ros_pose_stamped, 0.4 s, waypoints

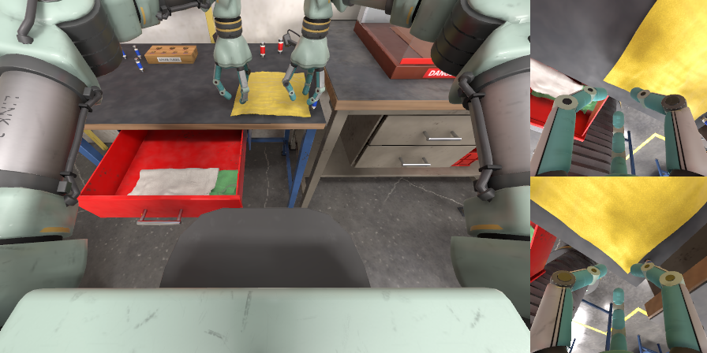R 606 -113 874, 0 0 -100, 13 -99 0, 40, tips 0 -28 147, 24 14 147, -24 14 147. L 611 80 874, -1 0 -100, 88 -48 0, 39, tips 0 28 147, 24 -14 147, -24 -14 147. Base. Head 0 55. Camera 99 0 1185, 57 0 -82, 0 -100 0
right_pose: {position: {x: 0.6064, y: -0.1135, z: 0.8739}, orientation: {x: -0.998, y: -0.063, z: 0.001, w: 0.000}}
right_gripper: {position: 0.0401}
right_thumb: {thumb_x: 0.0000, thumb_y: -0.0279, thumb_z: 0.1466}
right_index: {index_x: 0.0244, index_y: 0.0141, index_z: 0.1469}
right_middle: {middle_x: -0.0243, middle_y: 0.0140, middle_z: 0.1468}
left_pose: {position: {x: 0.6112, y: 0.0801, z: 0.8735}, orientation: {x: -0.861, y: -0.508, z: 0.003, w: 0.000}}
left_gripper: {position: 0.0394}
left_thumb: {thumb_x: 0.0000, thumb_y: 0.0280, thumb_z: 0.1468}
left_index: {index_x: 0.0239, index_y: -0.0138, index_z: 0.1466}
left_middle: {middle_x: -0.0237, middle_y: -0.0138, middle_z: 0.1466}
base: {forward: 0.0000, left: 0.0000, turn_left: 0.000}
head: {pan: -0.002, tilt: 0.961}

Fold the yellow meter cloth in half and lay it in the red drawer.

right_pose: {position: {x: 0.6286, y: -0.1167, z: 0.8685}, orientation: {x: -0.992, y: -0.128, z: -0.002, w: 0.000}}
right_gripper: {position: 0.0397}
right_thumb: {thumb_x: 0.0000, thumb_y: -0.0280, thumb_z: 0.1466}
right_index: {index_x: 0.0239, index_y: 0.0144, index_z: 0.1468}
right_middle: {middle_x: -0.0245, middle_y: 0.0139, middle_z: 0.1468}
left_pose: {position: {x: 0.6356, y: 0.0753, z: 0.8678}, orientation: {x: -0.866, y: -0.500, z: 0.000, w: -0.001}}
left_thumb: {thumb_x: 0.0000, thumb_y: 0.0284, thumb_z: 0.1467}
left_index: {index_x: 0.0240, index_y: -0.0138, index_z: 0.1465}
left_middle: {middle_x: -0.0238, middle_y: -0.0140, middle_z: 0.1466}
